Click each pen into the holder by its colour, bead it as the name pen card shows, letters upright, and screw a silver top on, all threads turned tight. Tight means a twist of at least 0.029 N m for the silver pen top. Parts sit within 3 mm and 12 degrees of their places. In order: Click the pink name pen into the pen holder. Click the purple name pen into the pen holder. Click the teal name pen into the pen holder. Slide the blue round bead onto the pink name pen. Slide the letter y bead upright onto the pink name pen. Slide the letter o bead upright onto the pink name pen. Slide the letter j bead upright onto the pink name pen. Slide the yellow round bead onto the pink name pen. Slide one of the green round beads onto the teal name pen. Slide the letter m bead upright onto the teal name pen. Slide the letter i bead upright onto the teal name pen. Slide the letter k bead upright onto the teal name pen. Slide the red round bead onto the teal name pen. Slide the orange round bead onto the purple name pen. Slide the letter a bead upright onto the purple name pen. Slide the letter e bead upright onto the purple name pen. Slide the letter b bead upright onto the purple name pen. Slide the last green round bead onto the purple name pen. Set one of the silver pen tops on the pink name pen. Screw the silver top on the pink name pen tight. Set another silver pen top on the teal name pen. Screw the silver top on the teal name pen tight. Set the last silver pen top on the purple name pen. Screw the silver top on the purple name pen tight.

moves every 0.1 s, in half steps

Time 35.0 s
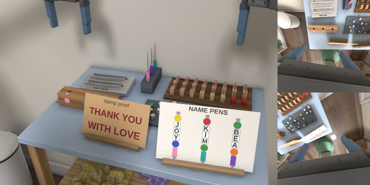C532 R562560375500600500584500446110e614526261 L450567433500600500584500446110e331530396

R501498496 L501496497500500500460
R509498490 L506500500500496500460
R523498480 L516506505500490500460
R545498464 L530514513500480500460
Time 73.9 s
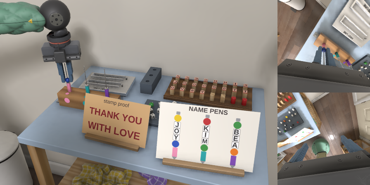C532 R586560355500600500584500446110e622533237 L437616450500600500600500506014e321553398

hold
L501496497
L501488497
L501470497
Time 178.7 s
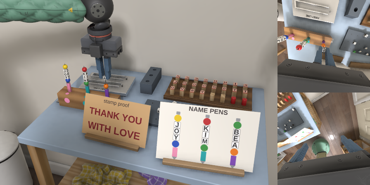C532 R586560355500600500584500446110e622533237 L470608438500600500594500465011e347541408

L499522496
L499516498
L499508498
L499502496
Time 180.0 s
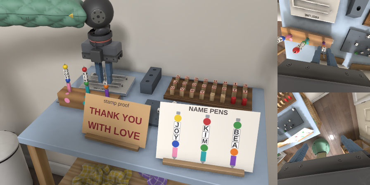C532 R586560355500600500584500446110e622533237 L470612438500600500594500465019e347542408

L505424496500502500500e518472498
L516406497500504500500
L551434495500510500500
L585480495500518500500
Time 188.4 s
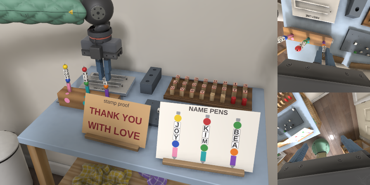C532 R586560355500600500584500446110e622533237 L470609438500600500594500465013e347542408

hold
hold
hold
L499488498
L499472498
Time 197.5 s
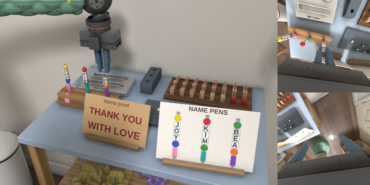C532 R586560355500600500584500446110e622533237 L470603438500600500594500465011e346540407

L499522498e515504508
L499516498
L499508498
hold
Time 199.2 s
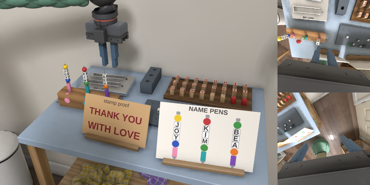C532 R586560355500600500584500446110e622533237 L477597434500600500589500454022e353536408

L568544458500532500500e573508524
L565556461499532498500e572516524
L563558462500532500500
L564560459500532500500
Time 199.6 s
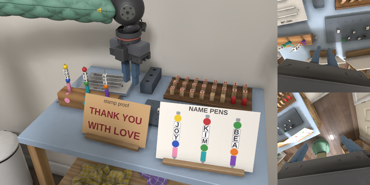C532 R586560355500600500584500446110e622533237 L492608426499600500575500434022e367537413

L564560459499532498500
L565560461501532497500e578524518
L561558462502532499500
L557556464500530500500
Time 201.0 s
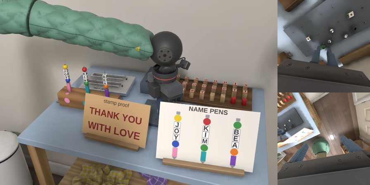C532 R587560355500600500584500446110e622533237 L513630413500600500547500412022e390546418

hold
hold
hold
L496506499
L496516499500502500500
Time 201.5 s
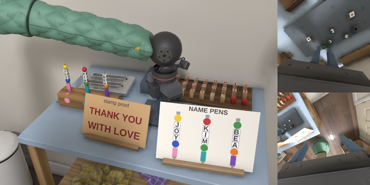C532 R587560355500600500584500446110e622533237 L513630414500600500547500412022e389546418

L496522501e516512503
L498520501e516510503
L499510498e516512503
hold
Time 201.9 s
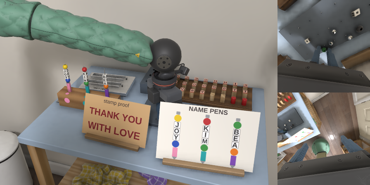C532 R587560355500600500584500446110e622533237 L513635414500600500546500411022e390547418

hold
L496498499500500500478
hold
L497498499
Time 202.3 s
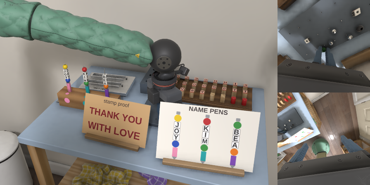C532 R587560355500600500584500446110e622533237 L513635414500600500546500411014e390547418

hold
L497486499
L496470501
L487446506
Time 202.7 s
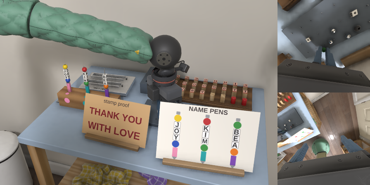C532 R587560355500600500584500446110e622533237 L512631414500600500546500411014e390546418

L475420513
L457412523e459474491
L436422534e444480489
L421434541e431490490
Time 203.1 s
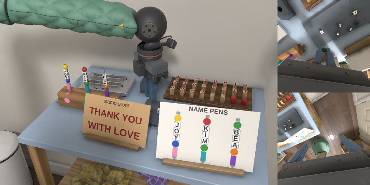C532 R587560355500600500584500446110e622533237 L502614420500600500546500411014e378540415

L418440545e428496488
L419440547e432498487
L420442544e436500486
L421444541e440500484
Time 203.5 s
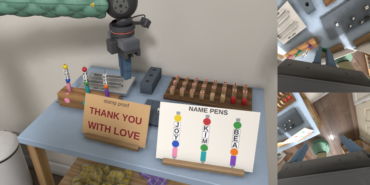C532 R587560355500600500584500446110e622533237 L484601430500600500546500411014e360539411

L418446545e440504484
L429460539e454508488
L446474529e468508492
L470488517
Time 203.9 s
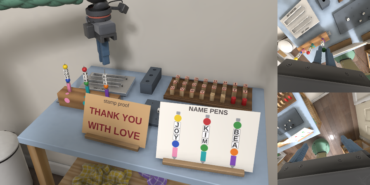C532 R586560355500600500584500446110e622533237 L470594438500600499546499411014e347540407

L489494506
hold
hold
hold
hold
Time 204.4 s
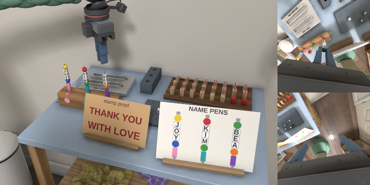C532 R586560355500600500584500446110e622533237 L469594438500600500546500411014e346540407

hold
L501496496
hold
L501496497
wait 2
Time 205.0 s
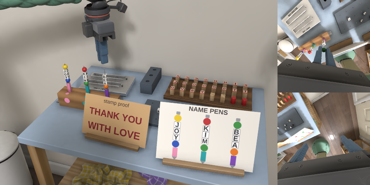C532 R586560355500600500584500446110e622533237 L469594438500600500546500411014e346540407

L499512496
L499524496
L497524499
L499518498
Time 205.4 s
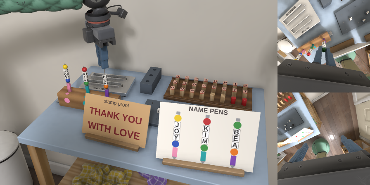C532 R586560355500600500584500446110e622533237 L469599438500600500546500411014e346542408

L499520496
L499522496
L499516498
L499510498e512500504
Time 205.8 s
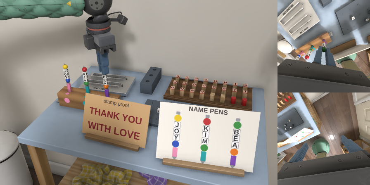C532 R586560355500600500584500446110e622533237 L469603438500600500546500411014e346544408

hold
hold
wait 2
L499498498500500500510
L499498498502500499507
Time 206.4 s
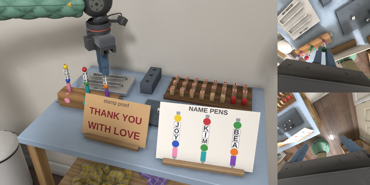C532 R586560355500600500584500446110e622533237 L469604438500600500546500411014e346543408

hold
hold
L501486497500498500500
L503470497
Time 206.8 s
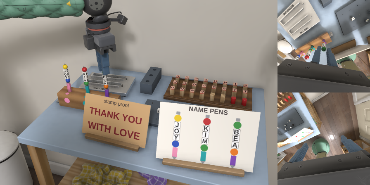C532 R586560355500600500584500446110e622533237 L469602438500600500547500412021e346543408

L510460492500490500500
L521460487500476500500
L530474482500468500500
L533488480500464500500e545480508
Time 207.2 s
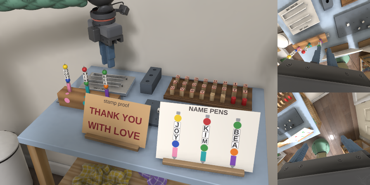C532 R586560355500600500584500446110e622533237 L474596436500600500560500420021e349539408

L536500482500462500500
L534510482500464500500
L534520482500464500500
L532524483500464500500
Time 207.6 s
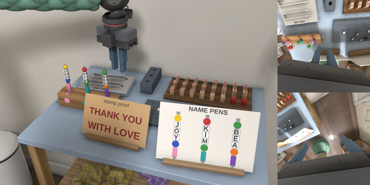C532 R586560355500600500584500446110e622533237 L481599432500600500580500440021e357536409

L533524480500464500500e546496512
L533524480499464498500e546494510
L533524480500464500500
L534524482500464500500
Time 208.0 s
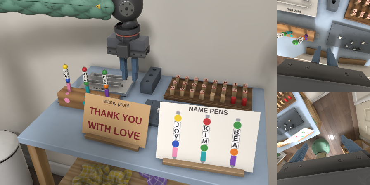C532 R586560355500600500584500446110e622533237 L490605428499600500595501467021e364535411

L534522482500464500500
L534524482499464498500
L532524483501464497500
L530524483502464499500e549498507
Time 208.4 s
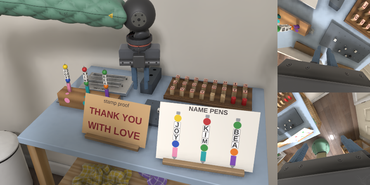C532 R587560355500600500584500446110e622533237 L498611425500600500600500495021e372535413

L533524480500464500500e553496505
L533522480500464500500e553502507
L532524483500464500500e551506508
L532524483500464500500e551506506
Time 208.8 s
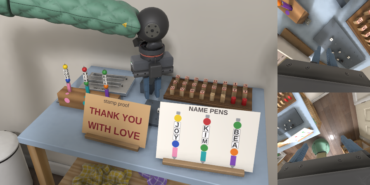C532 R587560355500600500584500446110e622533237 L505617421499600500598501520021e381533413

L532524483499464498500e550506504
L532524483499464498500
L532522481500464500500
L532524481500464500500
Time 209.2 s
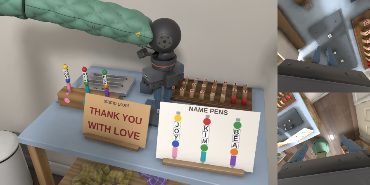C532 R587560355500600500584500446110e622533237 L513623418499600500589501546021e390533414

L532524483502464499500
L533524485502464499500
L526522485499470498500e549506500
L517514488499480498500e536506500
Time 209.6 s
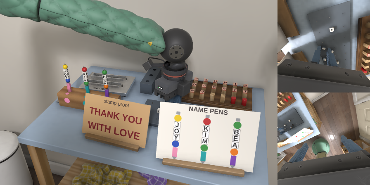C532 R587560355500600500584500446110e622533237 L520628414500600500574500568021e399532414

L508506493500488500500
L501502497
hold
hold
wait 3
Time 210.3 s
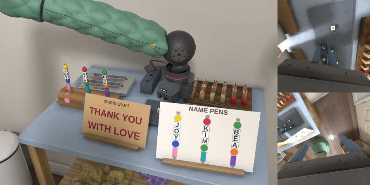C532 R587560355500600500584500446110e622533237 L521630414500600500570500571021e401532414

L496498501
hold
hold
hold
L496508499
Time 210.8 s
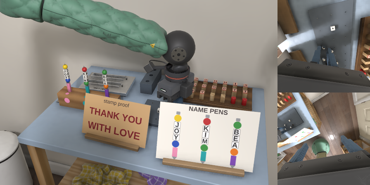C532 R587560355500600500584500446110e622533237 L521630414500600500570500571021e401533414

L496518499
L498522501
L498518501
L497508499
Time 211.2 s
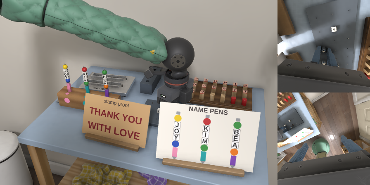C532 R587560355500600500584500446110e622533237 L521635414499600500570501571021e402535414

hold
hold
L497498499499498498480
hold
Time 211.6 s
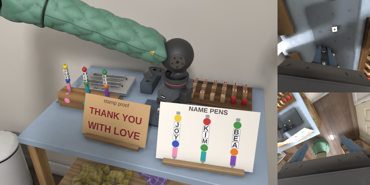C532 R587560355500600500584500446110e622533237 L521635414500600500570500572017e402535415

L498498501500500500500
hold
L497494499
L494478500500498500500
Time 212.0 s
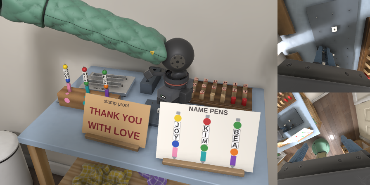C532 R587560355500600500584500446110e622533237 L521635414500600500570500572012e402535415

L489460504500494500500
L474450511500482500500
L459448516500470500500e468476492
L449450519500464500500
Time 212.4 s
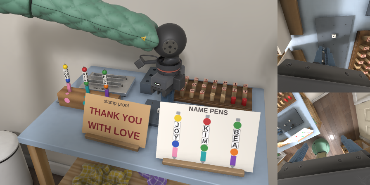C532 R587560355500600500584500446110e622533237 L515624417500600500557500582012e395530413

L448454522500462500500
L448458522500462500500
L448460522500462500500
L450460521500462500500
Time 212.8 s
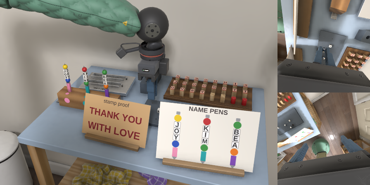C532 R587560355500600500584500446110e622533237 L505616421500600500534500594012e383526410

L448458522500462500500e467484490
L448458522501462502500
L449458519501462502500
L449460519500462500500
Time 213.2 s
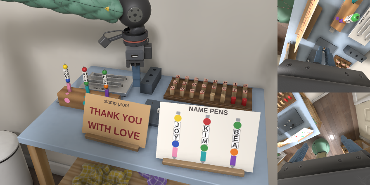C532 R587560355500600500584500446110e622533237 L493607426500600500501500600012e372521407

L450458521500462500500e456522502
L450460521500462500500e459526503
L448462522500464500500e466506494
L449460519500462500500
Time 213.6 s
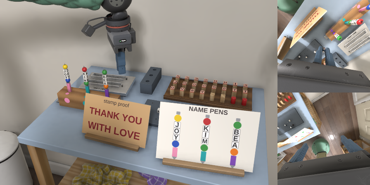C532 R586560355500600500584500446110e622533237 L482598431500600500473500596012e360523405

L451464519500462500500
L449472519501462502500
L452484520501464502500e470530504
L450492521500462500500e466538505
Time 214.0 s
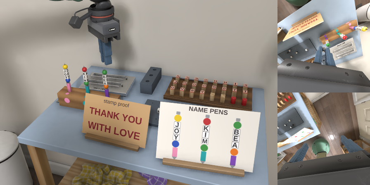C532 R587560355500600500584500446110e622533237 L471594435500600500446500584012e350524402

L448498522500462500500
L449496519500462500500
L451496519500464500500e473526501
L451496519500462500500e472538503
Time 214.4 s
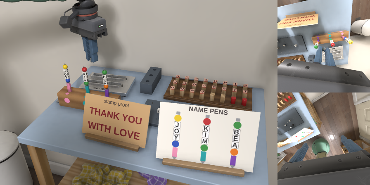C532 R586560355500600500584500446110e622533237 L461594440500600500427500568012e340530401

L449498519501462502500e475530500
L452498520501462502500e475518496
L452496520500464500500e479510494
L451496519500462500500
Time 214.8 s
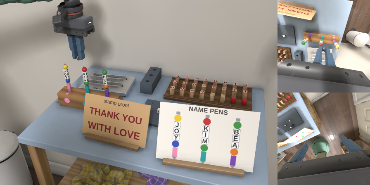C532 R586560355500600500584500446110e622533237 L449594445500600500408500540012e332535398

L451496519500462500500
L453498518501464502500e478532499
L453498518501464502500e479538501
L463500515500472500500e487524500
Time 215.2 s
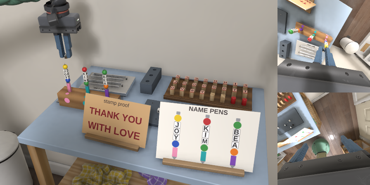C532 R586560356500600500584500446110e622533237 L439594450500600500401500514012e324541396

L477498508500482500500
L490496501
hold
hold
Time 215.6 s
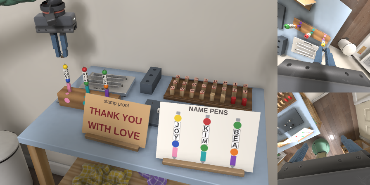C532 R586560355500600500584500446110e622533237 L436594450500600500400500508012e322542395

hold
hold
hold
L503496495
hold
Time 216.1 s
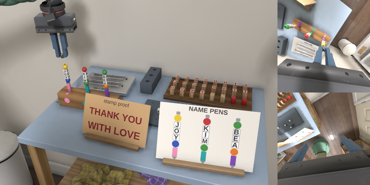C532 R586560356500600500584500446110e622533237 L436594450500600500400500508012e322542395

hold
L501496497
hold
hold
L501512497
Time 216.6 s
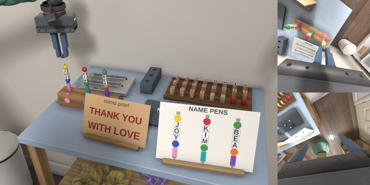C532 R586560355500600500584500446110e622533237 L437594450500600500400500509012e322542395

L501526497
L499524498
L499516498
L501510496502498499500
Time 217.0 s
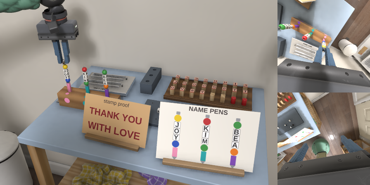C532 R586560356500600500584500446110e622533237 L437600450500600500400500508012e322544396

L501506496
hold
hold
hold
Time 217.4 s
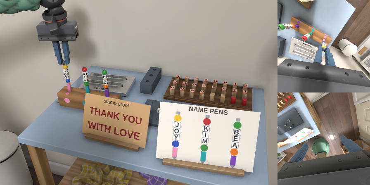C532 R586560355500600500584500446110e622533237 L437600450500600500400500508012e322545396

L499502498500544500500e513498508
L499502498500588500500
L501500497500604500500
L499500498500606500500e511508509
